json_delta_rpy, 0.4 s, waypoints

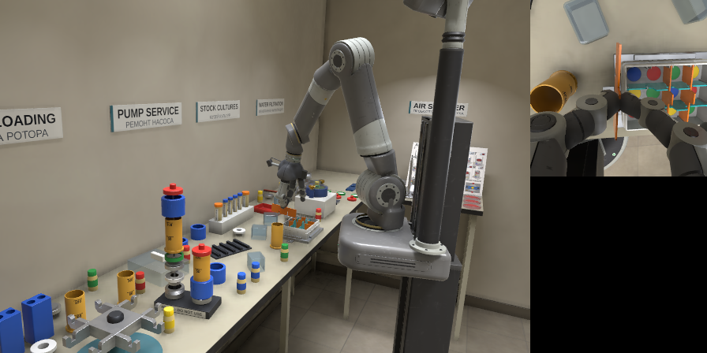R 389 -287 153, 15 -13 -98, -31 -95 8, 0, tips 0 -10 175, 30 98 176, 0 9 177, -30 99 175. Base. Camera 139 1222 595, 21 -95 -22, -97 -22 3

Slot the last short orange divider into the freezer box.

{"arm": {"position": {"x": -49.1, "y": -46.5, "z": -35.2}, "rotation": {"roll": -0.9, "pitch": -0.3, "yaw": 3.6}, "thumb": {"thumb_x": 0.0, "thumb_y": 15.0, "thumb_z": -7.3}, "index": {"index_x": 0.0, "index_y": -0.1, "index_z": 0.1}, "middle": {"middle_x": 0.0, "middle_y": -23.0, "middle_z": -12.5}, "ring": {"ring_x": 0.0, "ring_y": -0.1, "ring_z": 0.1}}, "base": {"forward": -0.1, "left": 0.0, "turn_left": 0.0}}
